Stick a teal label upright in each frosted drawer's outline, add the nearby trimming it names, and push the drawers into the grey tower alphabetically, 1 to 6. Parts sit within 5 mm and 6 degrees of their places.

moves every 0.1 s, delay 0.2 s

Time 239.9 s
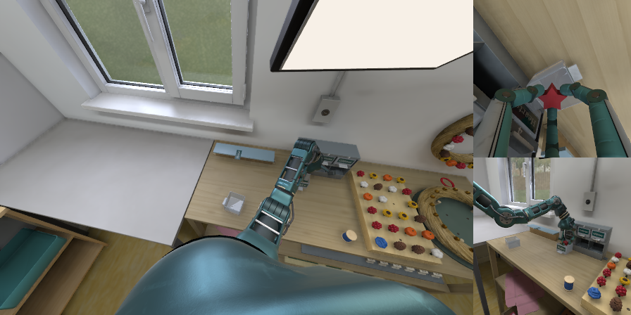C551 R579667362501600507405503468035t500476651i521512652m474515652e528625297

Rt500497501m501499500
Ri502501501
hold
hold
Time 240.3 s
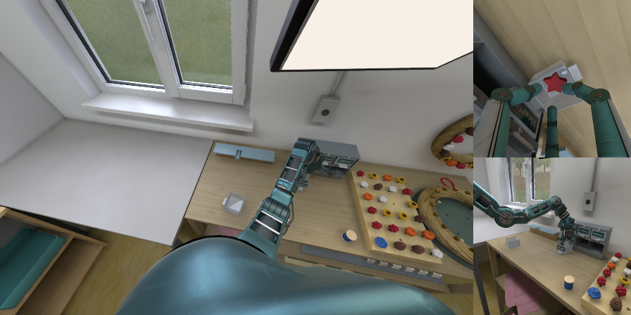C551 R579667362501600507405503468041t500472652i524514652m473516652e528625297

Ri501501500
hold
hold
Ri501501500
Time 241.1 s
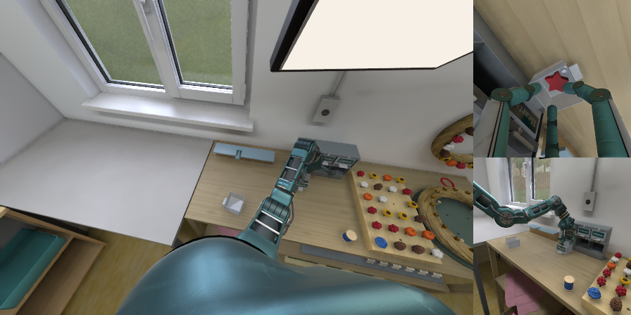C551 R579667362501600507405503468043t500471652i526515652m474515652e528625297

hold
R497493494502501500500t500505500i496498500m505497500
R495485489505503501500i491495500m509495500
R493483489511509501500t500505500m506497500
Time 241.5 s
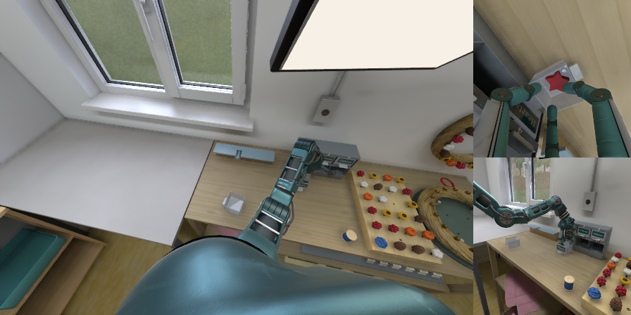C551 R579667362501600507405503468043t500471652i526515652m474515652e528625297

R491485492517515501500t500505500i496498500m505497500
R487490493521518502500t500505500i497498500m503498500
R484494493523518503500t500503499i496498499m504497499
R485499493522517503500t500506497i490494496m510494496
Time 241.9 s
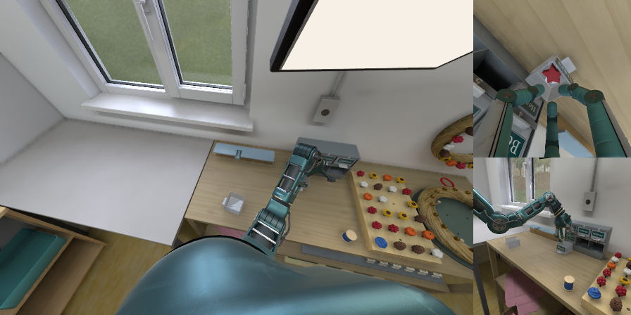C551 R575660358503595530401507488026t500479653i518510652m482511653e523633288

R486503494519514503500t500502499i498499499m503499499
R489507495516512502500t500500501i502501501m498501501
R492508497513509502500
R494510498510507502500
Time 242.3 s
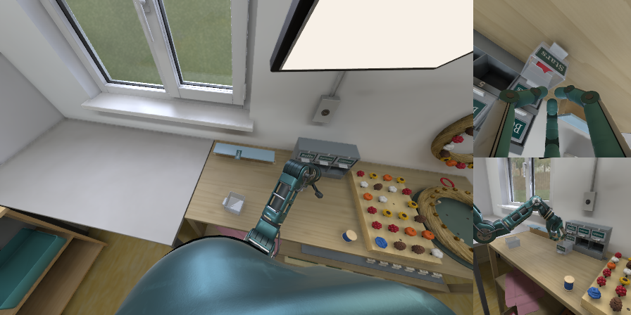C551 R569660356509583555401503512016t500482651i513508651m487508651e515641276

R495510498507504501500
R497507499504502500500
hold
R500501500
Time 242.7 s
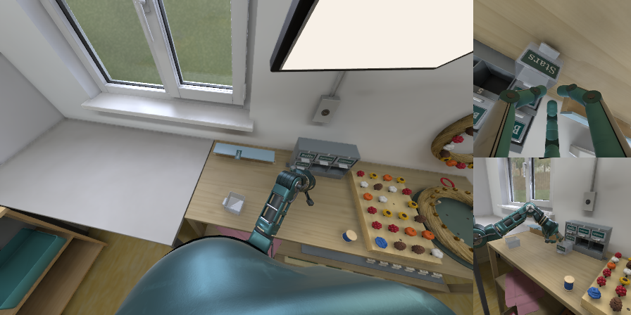C551 R567663355512576563402500519021t500481652i516509652m484509652e511644270

hold
R500502500
R500508503499500500500
R501515505499501500500
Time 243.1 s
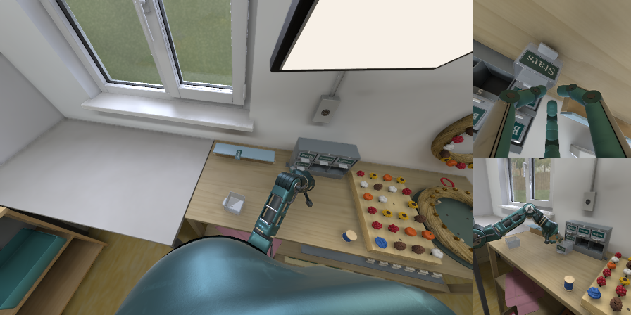C551 R567664355512576564402500519021t500481652i516509652m484510652e511644269

R501516506
R501513506
R501507504
hold
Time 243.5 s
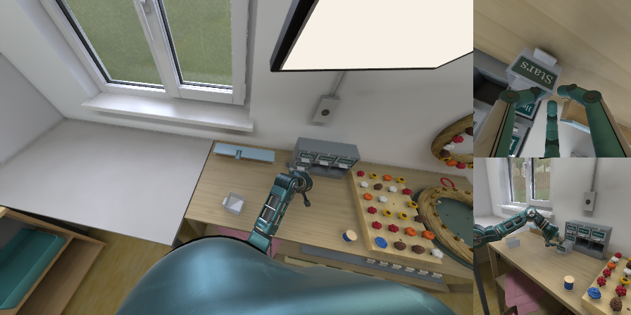C551 R567670357512577563402500520021t500481652i516509652m483510652e511644270

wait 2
Rt500505500i496498500m504498500
hold
Rt500505500i496498500m504497500
Rt500505500i496498500m505497500
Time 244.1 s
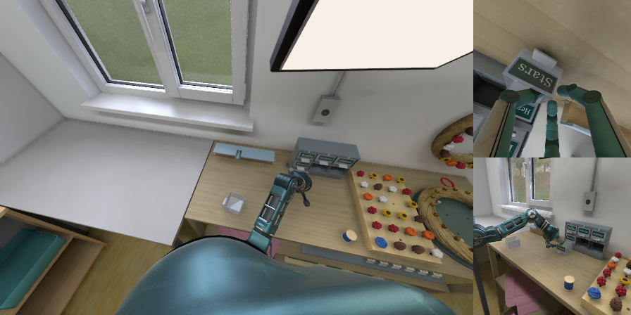C551 R568670358513577563402500520018t500483652i515509652m485509653e511644270

Rt500505500i496498500
Rt500505500i496498500m505497500
Rt500501500i495497500m505497500
Rt500500499m501500499
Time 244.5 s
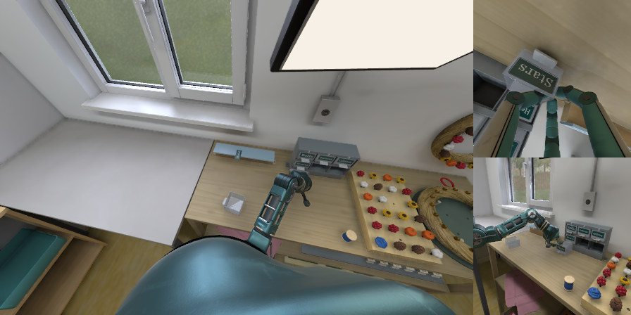C551 R568670358513577563402500520008t500488653i511506653m489506653e511644270

Ri494497499
Rt500507497i494496496m508496496
Rt500516493i483490488m519489489
Rt500524487i474485479m527484480
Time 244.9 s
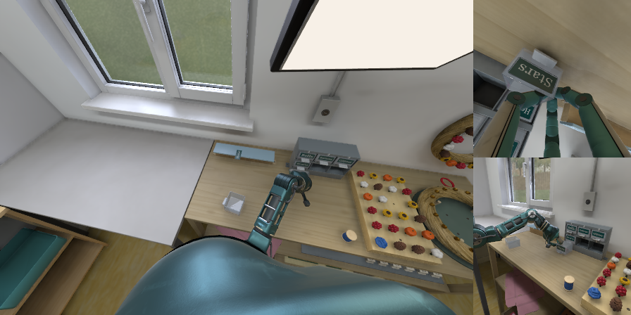C551 R568670358513577563402500520005t500487653i508505654m491505653e511644270

R500497497t500525485i473484477m528484478
R502491492
R510487489501500500500
R521486489503500499500
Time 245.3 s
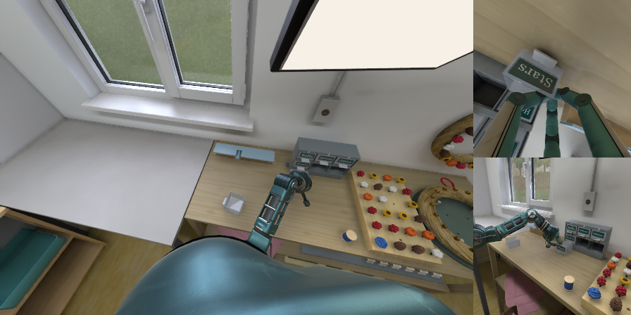C551 R568670357513577563402500520000t500490653i506503652m494503652e511644270

R529487491504500499500
R532489494504500498500
R530490497504500498500
R525492500504500499500
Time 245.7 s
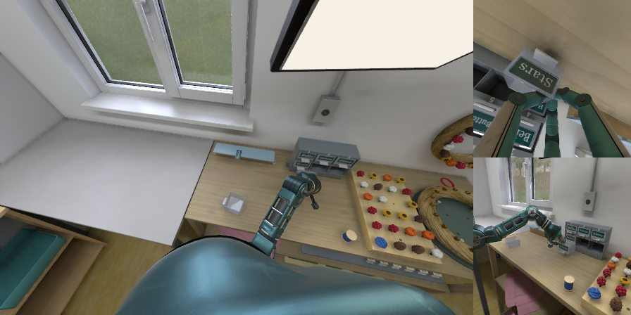C551 R577664353513574566402500520000t500490653i506503652m494503652e515644269

R519493502
R513495504
R508497505i475485479
hold
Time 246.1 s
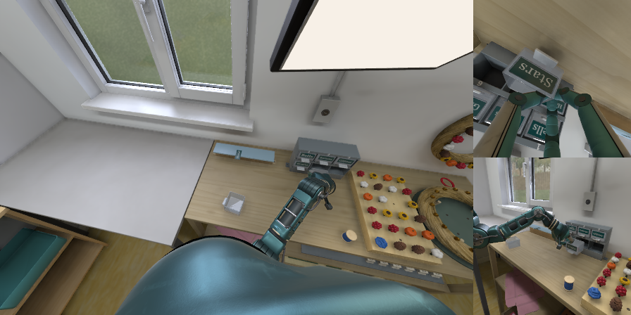C551 R587661353514571569402500520000t500490653i506503652m494503652e520642271

hold
hold
hold
R500500500501500499500
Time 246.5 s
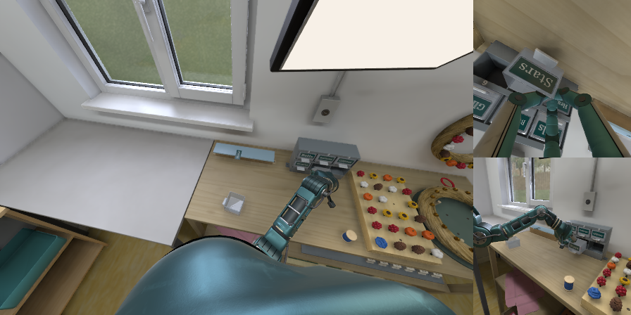C551 R588661354514571569402500520000t500490653i506503652m494503652e521641272

R500502501502500497500
R500503503503500495500t501524484i475484479m526485478
R499502505503500496500i476484479
R500500505i476484479
R501500505i476484479
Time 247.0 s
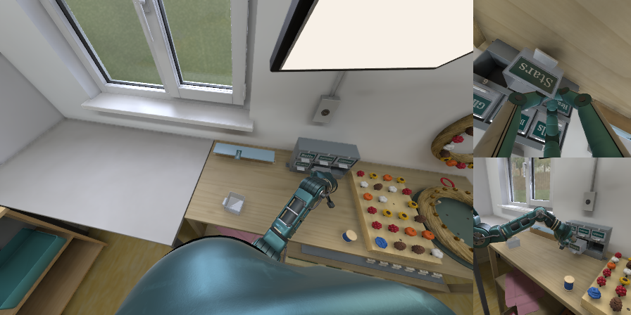C551 R588661355516569571402503520000t500490653i506503652m494503652e519642271

R501500505t501524484i476484479
R501500505t501524484i476484479
R501500505499500500500t501524484i476484479
R501500505498500500500t501525484i476484479
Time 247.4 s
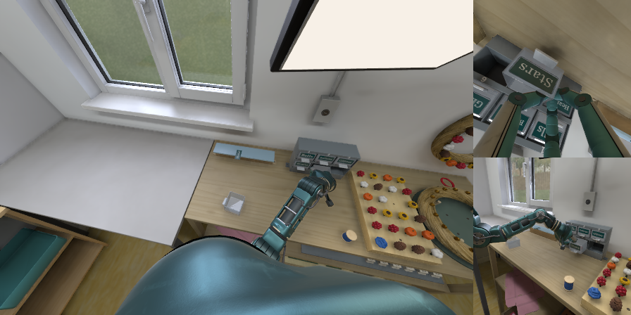C551 R589662358517568572402504520000t500490652i506503652m494503651e519641272

R501499505498500500500t501525484i476484479
R501498505497500500500t501525484i476484479
R501497505497500501500t501525484i476484480
R501497505497500501500t501525484i476484480
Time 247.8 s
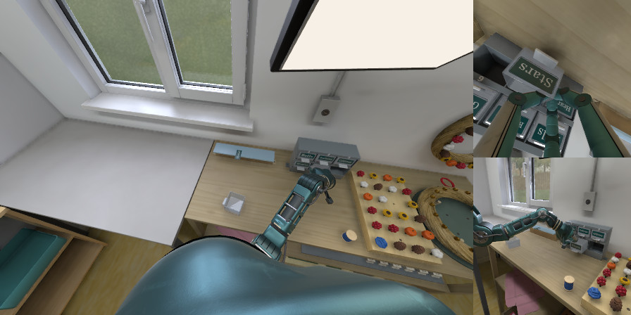C551 R589662360517569570402505520000t500490652i506503652m494503651e521640275

R501498506497500500500t501525484i476484480
R500498506497500500500t501525484i477484480
R500497506497500501500t501525484i477484480
R501498505t501525484i477484480
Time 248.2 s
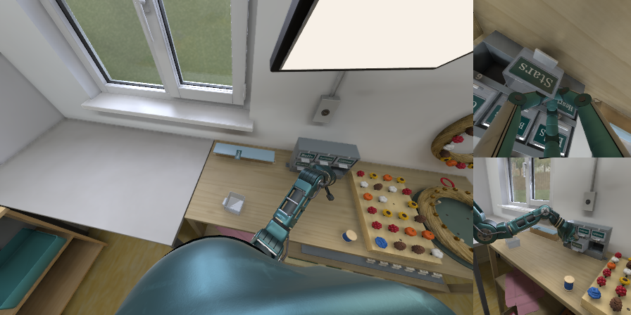C551 R590661362517573567402505519000t500490652i506503652m494503651e523638278

R502499506498500500500t501525484i477484480m527486478
R501499505498500500500t501525484i477484480m527486478
Rt501525484i477483480m527486478
Rt501525484i477483480m527486478
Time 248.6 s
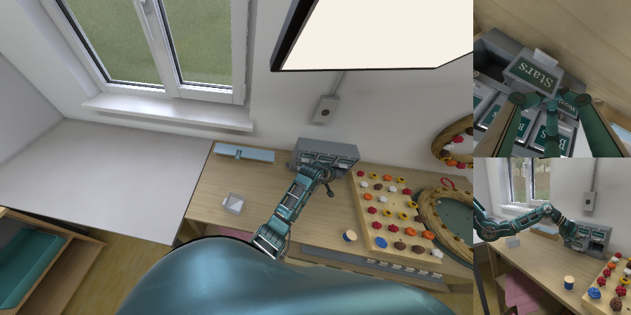C551 R590660364516575564402504519000t500490652i506503652m494503651e524637281

R500499500t501525484i477483480m527486478
Rt501525484i477483481m527486478
Rt501516491i486489489m517491488
Rt500503499i497498499m503498499
Rt500499500i501500500m499500500
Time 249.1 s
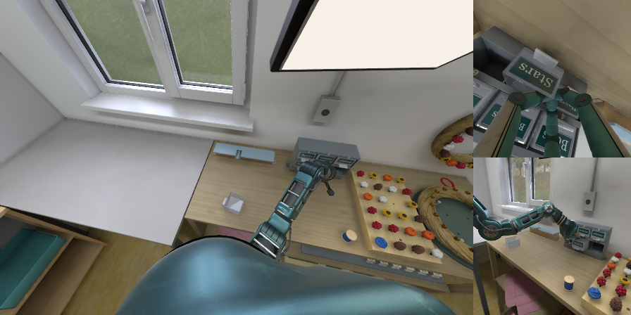C551 R590660365516576564402504519000t500490652i506503652m494503652e525636282

Rt500499500i501501500m499501500
Rt500499499i501501499m499501499
Rt500499499i502501499m498501499
Rt500498499i503501500m497502500
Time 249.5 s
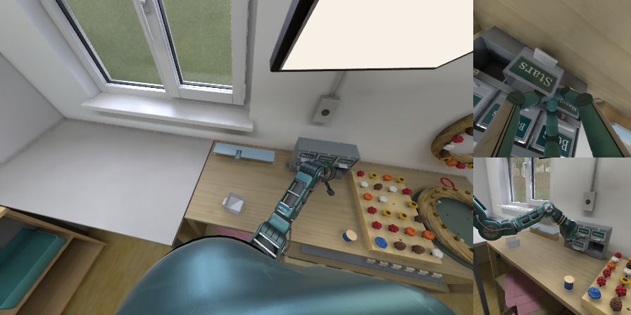C551 R590660365516576564402505519004t500487653i508505653m493504652e525636282

hold
Ri501501500
Rt500501500m498501500
R499497499
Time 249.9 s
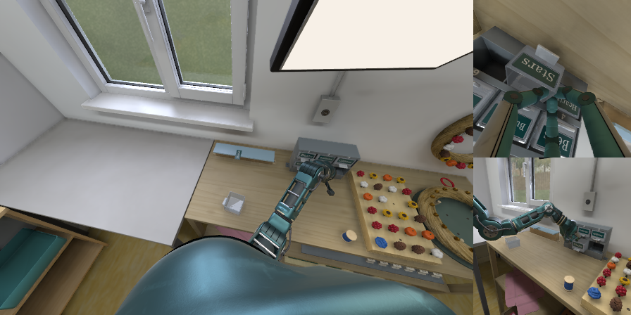C551 R590660365516576564402505519009t500485652i510506652m491505652e524636282

R499490496
R501485489500498498500
R504486479499493494500i501501500
R507492471499488490500
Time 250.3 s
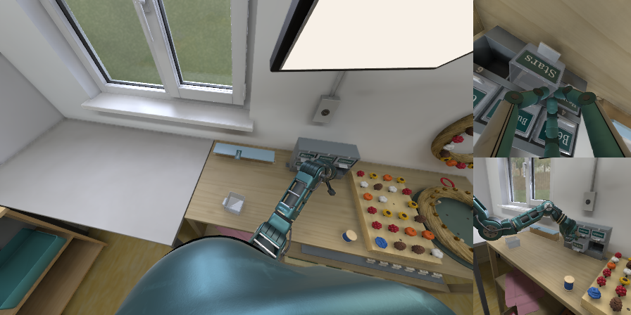C551 R590656363516575564402506518009t500486652i510506652m489506651e525636281

R510500469500483487500m499501500
R511508472500482486500i501501501m499501501
R511517482500483486500
R509523492499485488500
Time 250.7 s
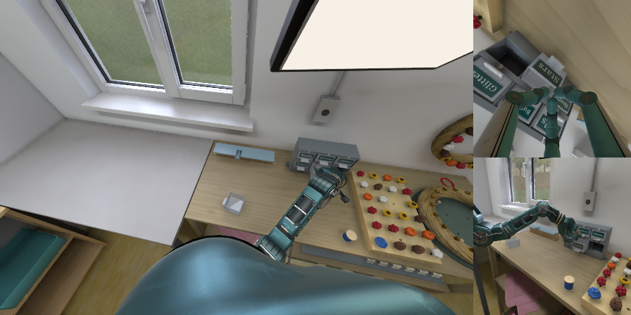C551 R594656351515573567403523496010t500486652i511507652m489507652e523641270

R507523497499490492500
R506517499500495496500
R503509500
hold
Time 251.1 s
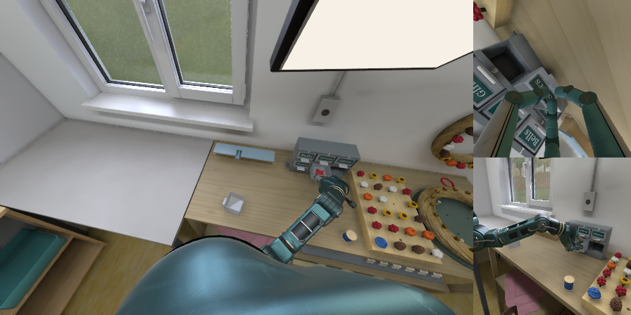C551 R597665349513572568408535481011t500486652i512507653m488507652e522642266

hold
R500499505
R501498511
R503498515
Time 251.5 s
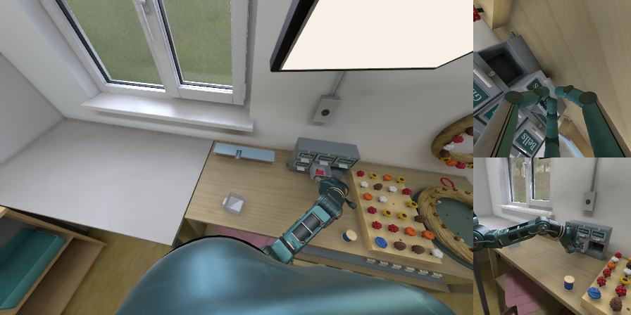C551 R598665350513572568408535481011t500486652i512507653m488507652e523642267

R504498516
R503498516
R503498517t500499500
R503499515
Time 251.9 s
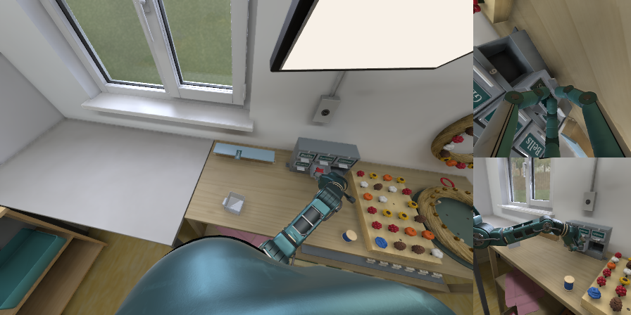C551 R599664356513572568408535481011t500486652i512507653m488507652e526640271

R502499514
R502500512
R502500510
R502500508
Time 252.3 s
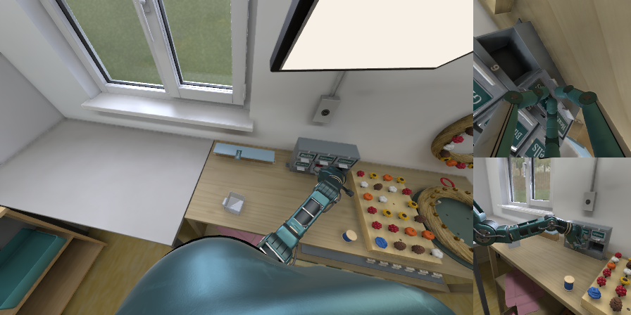C551 R600664362513572568408535481012t500485652i512507653m488507652e528637275

R502500508
R501500506
R500500504
Rt500499501m499500500
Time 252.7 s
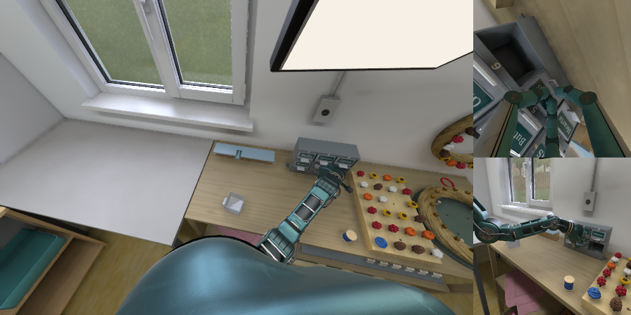C551 R601664365513572568408535481011t500487651i512507653m488507652e529636277

hold
Rt500498502
Rt500497502
R500500501t500494502i503501500m496502501
R498498494t500486502i507504500m491505501
R494496486t500485502
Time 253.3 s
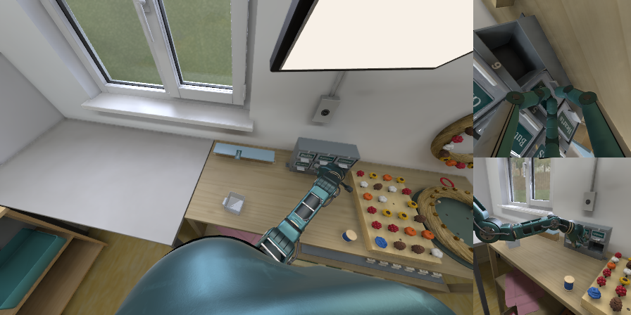C551 R601664366513572568408535481010t500488652i512507653m488507652e529636278

R486495480499500499500m495503500
R478495480498499499500t500500499
R475496483498498499500t500504499
R478497489497498499500
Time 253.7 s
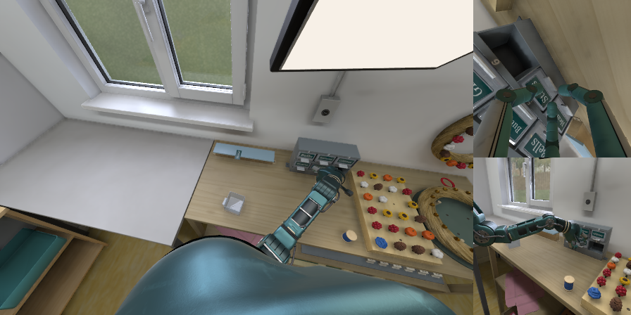C551 R595662358514573567409535480031t500474654i519511653m480511653e524640272

R482499493497498499500
R487499496
R493500497499499500500
hold
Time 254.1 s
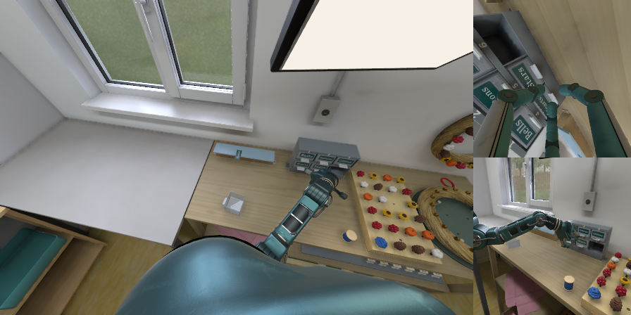C551 R587661354513575565410536477028t500478653i519511653m480511653e519643268

R500500500
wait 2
R500501500
Re499493499
Re498487498
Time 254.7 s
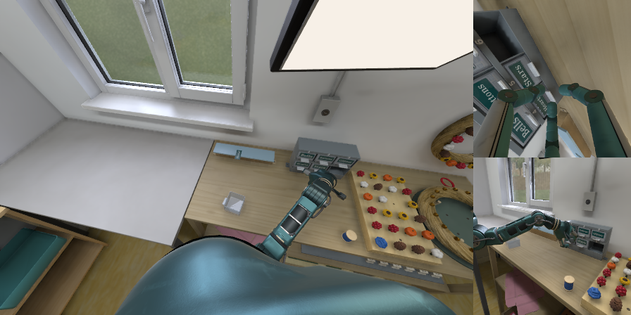C551 R587661354513575565410536477028t500478653i519511653m480511653e518643268

Re497484498
R499501500e497485498
Re498486498
R500500500e499489499
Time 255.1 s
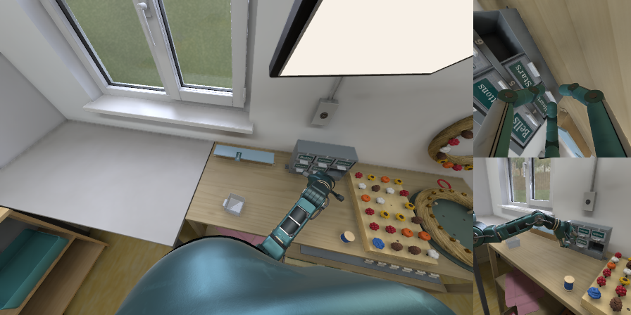C551 R587667354513575565410536476028t500478653i519511653m480511653e517643267

R500499500e499493500
hold
hold
hold
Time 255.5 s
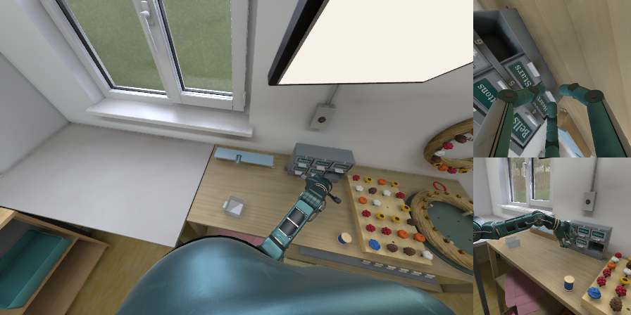C551 R587671354513575565410536476028t500478653i519511653m480511653e517644266

R492499497497498499500
R482498494494497498500
R470497491491494496500
R461497488488492495500
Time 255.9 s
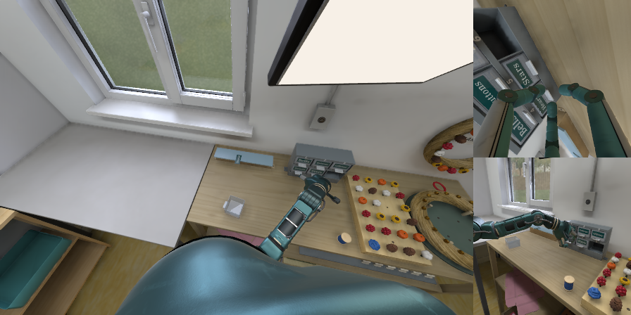C551 R583671353513577562411536473028t500478653i519511653m480511653e515645265

R453497485485490494500
R447496484482488493500
R444496483481487492500
R443496483481486492500
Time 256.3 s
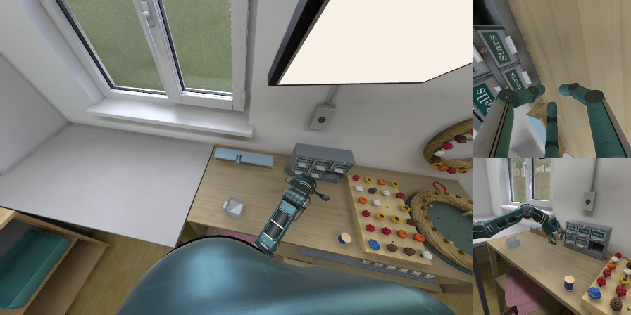C551 R567670347513586549418537457028t500478653i519511653m480511653e509646262

R443497483480486492500
R442497483480487492500
R442497483480487493500
R442497483480487493500
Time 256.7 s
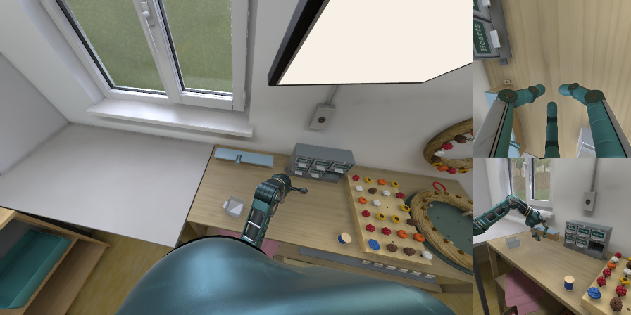C551 R540668338518596523435529430028t500478653i519511653m480511653e500648256

R442497483480487493500
R442497483481487493500
R445497484482488493500
R450497486485490494500
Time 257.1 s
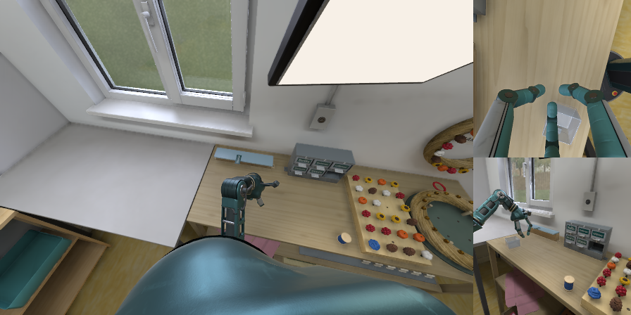C551 R516667330527596500453514413028t500478653i519511653m480511653e496648258

R456498487489493497500
R461499488492496498500
R468501490495498499500
R474503493498499500500
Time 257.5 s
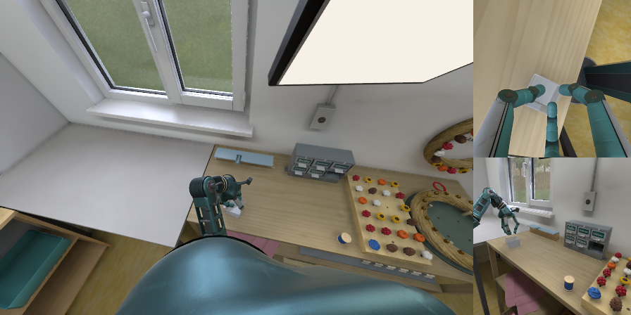C551 R497666323535593488463502407028t500478653i519511653m480511653e491647261

R483507495
R491509497
R497507499
R499503500
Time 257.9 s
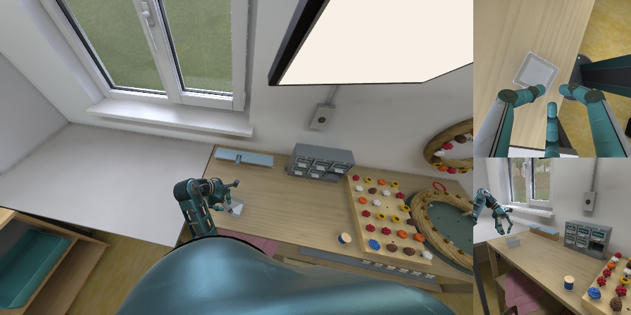C551 R489668321536593487464500407028t500478653i519511653m480511653e489647261

hold
hold
R502507500
R504515499
R505520498
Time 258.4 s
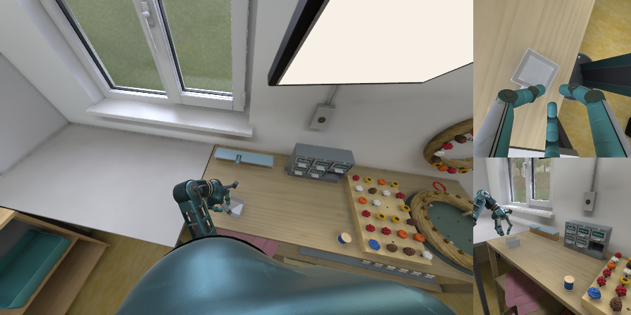C551 R489669321535593486464500407028t500478653i519511653m480511653e489647260

R505520498
R504517498
R503513499
hold
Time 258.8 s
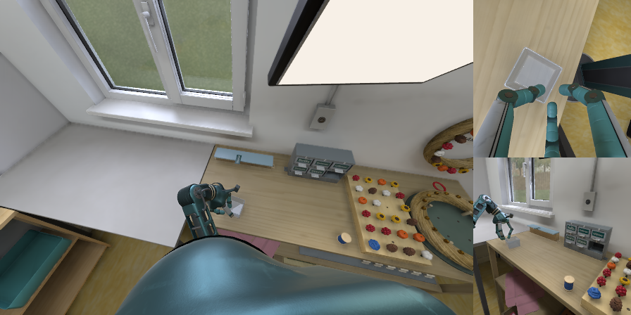C551 R491678320535593486464500407028t500478653i519511653m480511653e492648256

R500502500
hold
hold
Rt500503500i497498500m503498500
Rt500506500i495497500m505497500
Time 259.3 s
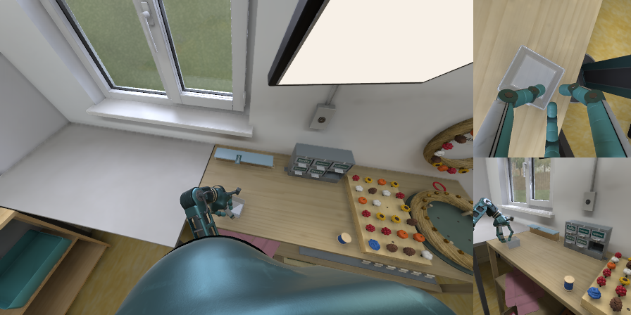C551 R491680320535593487464500407028t500478653i519511653m480511653e492648255

hold
Rt500506500i495497500m505497500
Rt500506500i495497500m505497500
Rt500505500i495497500m505497500
Rt500506500i494497500m505497500
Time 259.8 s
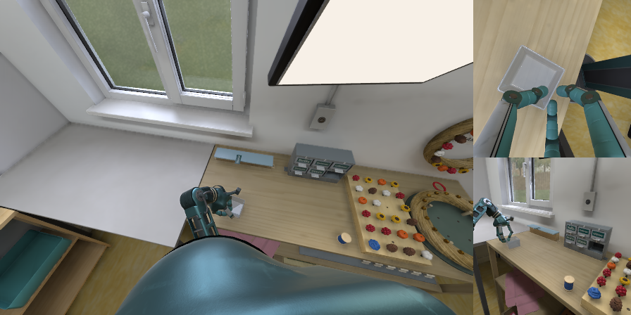C551 R491680320535593487464500407015t500485653i514508653m486508653e492648255

Rt500506499i494497499m505497499
Rt500501499i498499499m506497499
Rt500500499m506496499
Rt500502499i497498499m504497499
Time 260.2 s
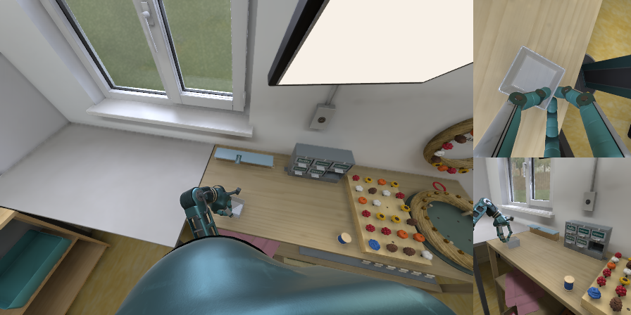C551 R491680320535593487464500407006t500489654i510506654m490506653e492648255

Rt500511495i489493494m509495494
Rt500518491i480489487m518490486
Rt500522487i475486481m524486480
R500498500i477487482m523487482
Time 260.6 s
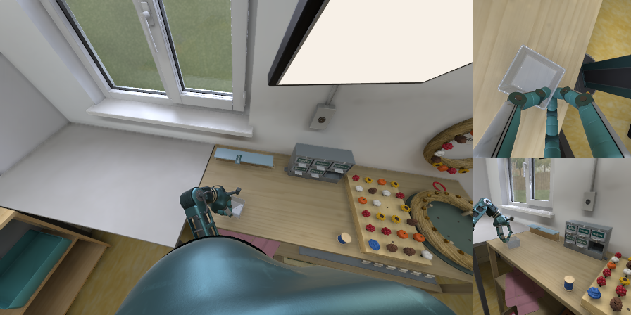C551 R491680320535593487464500407002t500489653i507504653m493504653e492648255

R502490501501500500500i478487483m522487483
R506482502502502501500i477487483
R517477506504506503500
R528477509507512507500
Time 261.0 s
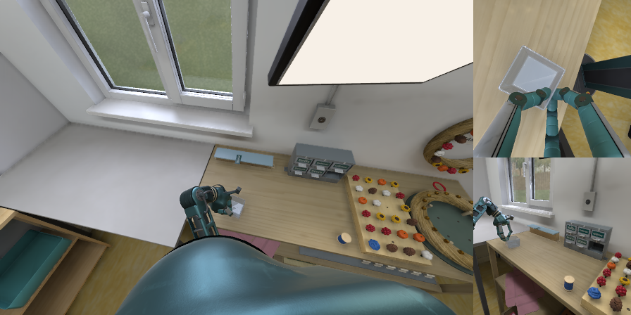C551 R492676320534593488463501407000t500490653i506503652m494504652e492648256

R534481511509519513500
R534486510510524518500
R531490508510527521500
R527493507509528521500
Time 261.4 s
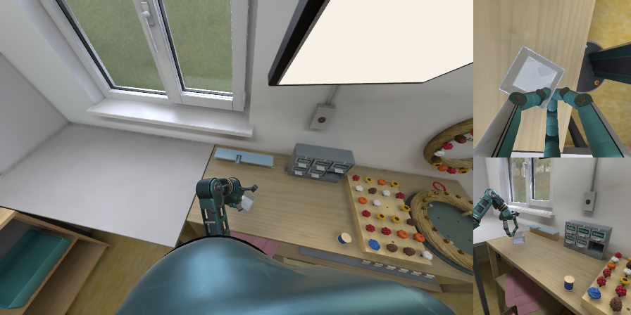C551 R505669324514599492440502420000t500490653i506503652m494504652e495648260

R524494506509529520500
R523494506509529520500
R523494506509530520500
R522495505508530519500
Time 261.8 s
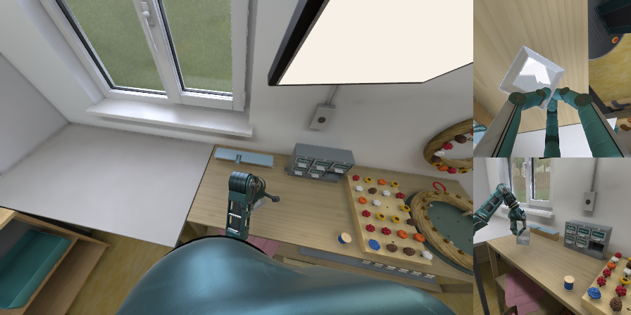C551 R515666328482598507414488451000t500490653i506503652m494504652e500647263

R522495505508530519500
R521495505508530519500
R521495505508531519500
R521496505507531519500
